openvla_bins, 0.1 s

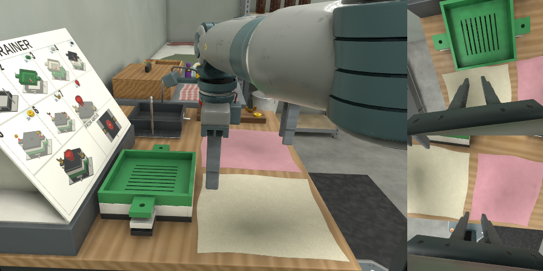R 208 1 755, -3 90 42, 6 -42 90, 36. L 18 83 607, -3 91 42, 5 -42 91, 36. Base. Camera 406, 3 -91 -42

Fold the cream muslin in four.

129 138 112 128 128 128 73 128 129 128 128 128 128 72 128 128 128
